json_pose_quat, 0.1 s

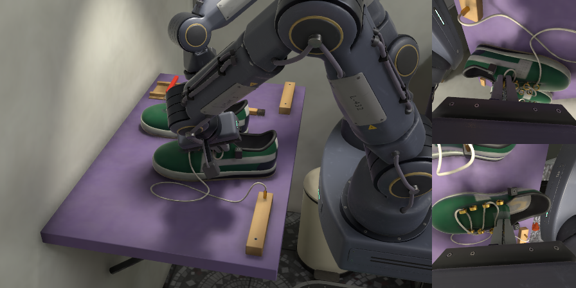R 393 36 105, -28 -1 -96, -95 -13 28, 2. L 386 72 95, -11 -68 -73, 95 13 -28, 5. Base. Camera 210 913 645, 18 -82 -54, -98 -22 0
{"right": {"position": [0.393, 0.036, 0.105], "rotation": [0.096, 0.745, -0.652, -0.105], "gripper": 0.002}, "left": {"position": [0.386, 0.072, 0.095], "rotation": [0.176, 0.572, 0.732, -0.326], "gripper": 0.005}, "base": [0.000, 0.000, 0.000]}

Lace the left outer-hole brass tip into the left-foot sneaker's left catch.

{"right": {"position": [0.394, 0.036, 0.105], "rotation": [0.095, 0.745, -0.652, -0.105], "gripper": 0.000}, "left": {"position": [0.385, 0.072, 0.094], "gripper": 0.015}}
